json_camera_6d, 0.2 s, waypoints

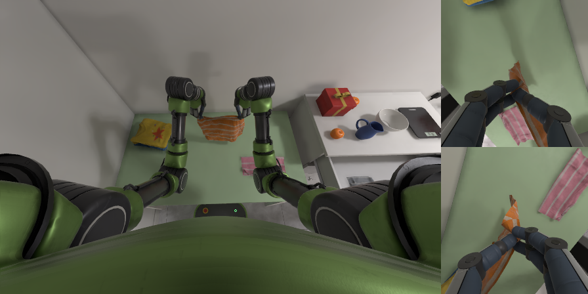R 101 -162 739, 0 43 90, 55 75 -36, 0, tips 0 -6 145, 12 5 147, -12 4 147. L -103 -162 739, 0 43 90, 53 -77 37, 0, tips 0 5 144, 12 -2 147, -12 -4 147. Base. Head 0 64. Camera 1683, 1 -43 -90
{"right": {"position": [0.101, -0.162, 0.739], "rotation": [0.836, -0.497, 0.233, 0.549, 0.754, -0.360], "gripper": 0.000, "thumb": [0.000, -0.006, 0.145], "index": [0.012, 0.005, 0.147], "middle": [-0.012, 0.004, 0.147]}, "left": {"position": [-0.103, -0.162, 0.739], "rotation": [-0.850, -0.475, 0.227, 0.526, -0.766, 0.369], "gripper": 0.000, "thumb": [0.000, 0.005, 0.144], "index": [0.012, -0.002, 0.147], "middle": [-0.012, -0.004, 0.147]}, "base": [0.000, 0.000, 0.000], "head": [0.002, 1.121]}

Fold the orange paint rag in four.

{"right": {"position": [0.104, -0.162, 0.740], "rotation": [0.836, -0.495, 0.236, 0.548, 0.755, -0.359], "gripper": 0.000, "thumb": [0.000, 0.014, 0.135], "index": [0.012, -0.010, 0.139], "middle": [-0.012, -0.011, 0.139]}, "left": {"position": [-0.100, -0.162, 0.739], "rotation": [-0.850, -0.476, 0.225, 0.526, -0.765, 0.371], "gripper": 0.000, "thumb": [0.000, -0.013, 0.135], "index": [0.012, 0.013, 0.139], "middle": [-0.012, 0.011, 0.139]}, "base": [-0.008, 0.022, 0.035], "head": [0.003, 1.120]}
